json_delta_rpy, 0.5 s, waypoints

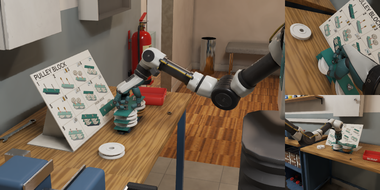R 589 -351 936, 0 0 -100, 88 47 0, 14, tips 17 26 107, 17 67 108, 6 43 74, -10 40 66, -21 39 59. Base. Camera 162 1004 1485, 25 -91 -33, -97 -26 0

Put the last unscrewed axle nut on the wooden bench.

{"arm": {"position": {"x": 11.4, "y": -6.3, "z": 1.4}, "rotation": {"roll": 0.1, "pitch": 0.0, "yaw": 0.0}, "thumb": {"thumb_x": 0.0, "thumb_y": 0.4, "thumb_z": -0.5}, "index": {"index_x": 0.0, "index_y": -0.2, "index_z": -0.7}, "middle": {"middle_x": 0.0, "middle_y": -0.1, "middle_z": -0.5}, "ring": {"ring_x": 0.0, "ring_y": 0.1, "ring_z": -0.4}, "little": {"little_x": 0.2, "little_y": 0.0, "little_z": 0.1}}}
